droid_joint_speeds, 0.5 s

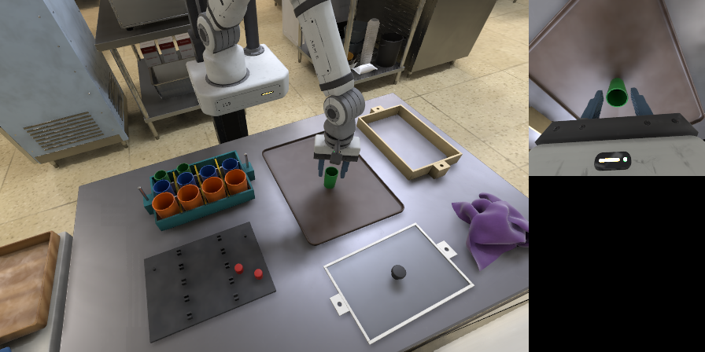R joints -17 43 104 0 33 47, 574 154 60, 0 0 -100, -50 -87 0, 50. Torso joints 493. Base. Camera 990 -162 649, -62 17 -76, 35 93 -7

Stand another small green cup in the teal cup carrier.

[0.00, -0.02, 0.00, 0.00, 0.02, 0.00, 0.80, 0.000, 0.000, 0.000, 0.000]
